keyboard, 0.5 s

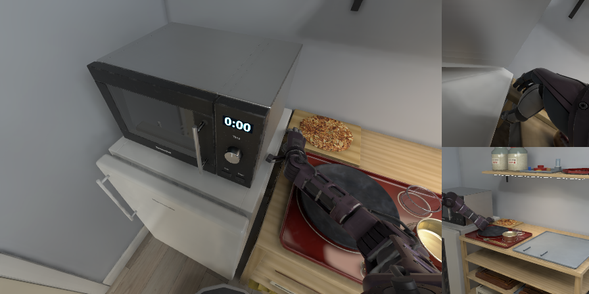R 254 556 522, 6 77 63, 32 -62 72, 54, tips 13 6 104, 18 73 105, 4 73 105, -11 73 102, -22 72 93. Base. Head -10 48. Camera 1381, 0 75 66, 100 0 0

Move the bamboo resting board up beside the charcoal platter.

> d9 w21
